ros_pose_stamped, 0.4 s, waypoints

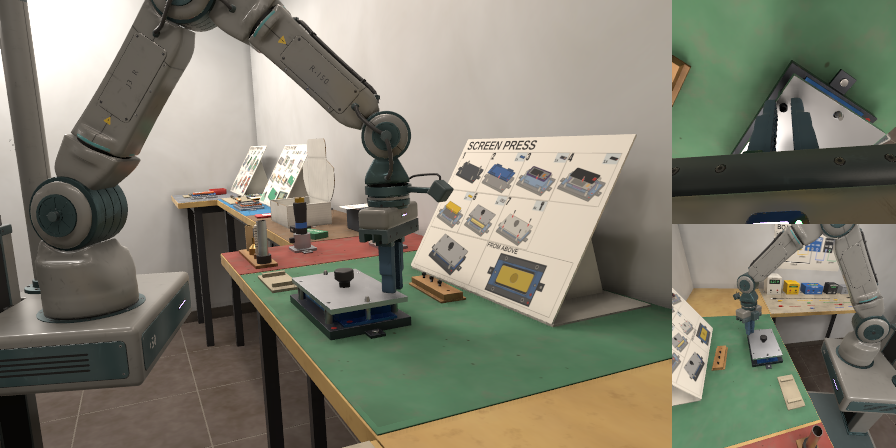R 547 -81 59, 0 0 -100, -57 -82 0, 13. Base. Camera 430 -882 283, 4 99 -16, 100 -5 -6
pose: {position: {x: 0.5467, y: -0.0805, z: 0.0594}, orientation: {x: -0.954, y: 0.299, z: -0.001, w: 0.002}}
gripper: {position: 0.0131}
base: {forward: 0.0000, left: 0.0000, turn_left: 0.000}

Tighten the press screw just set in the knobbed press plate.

pose: {position: {x: 0.5466, y: -0.0795, z: 0.0587}, orientation: {x: -0.759, y: 0.651, z: -0.002, w: 0.002}}
gripper: {position: 0.0001}
